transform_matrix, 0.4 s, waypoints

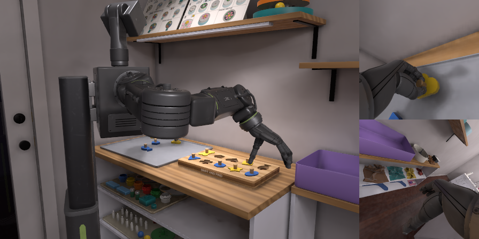R 402 -399 218, 0 1 -100, 85 -52 0, 81, tips 13 -10 103, 18 89 104, 3 90 105, -11 90 102, -24 88 86. L 477 647 33, 0 0 -100, -47 -88 0, 9, tips 13 -28 104, 20 -50 105, 6 -50 105, -8 -34 54, -18 -33 48. Base. Camera -88 -1034 480, 33 93 -18, 94 -33 -1
right matrix: 0.522 0.853 0.001 0.402 0.853 -0.522 0.005 -0.399 0.005 -0.002 -1.000 0.218; gripper: 0.081; thumb: 0.013 -0.010 0.103; index: 0.018 0.089 0.104; middle: 0.003 0.090 0.105; ring: -0.011 0.090 0.102; little: -0.024 0.088 0.086
left matrix: 0.884 -0.468 -0.004 0.477 -0.468 -0.884 0.002 0.647 -0.004 0.000 -1.000 0.033; gripper: 0.009; thumb: 0.013 -0.028 0.104; index: 0.020 -0.050 0.105; middle: 0.006 -0.050 0.105; ring: -0.008 -0.034 0.054; little: -0.018 -0.033 0.048
base: 0.000 0.000 0.000

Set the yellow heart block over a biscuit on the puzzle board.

right matrix: 0.522 0.853 0.001 0.402 0.853 -0.522 0.006 -0.399 0.006 -0.002 -1.000 0.218
left matrix: 0.795 -0.606 -0.003 0.485 -0.606 -0.795 0.002 0.615 -0.004 0.000 -1.000 0.097; gripper: 0.000; thumb: 0.013 -0.038 0.100; index: 0.019 -0.044 0.103; middle: 0.005 -0.045 0.102; ring: -0.008 -0.034 0.051; little: -0.017 -0.033 0.045
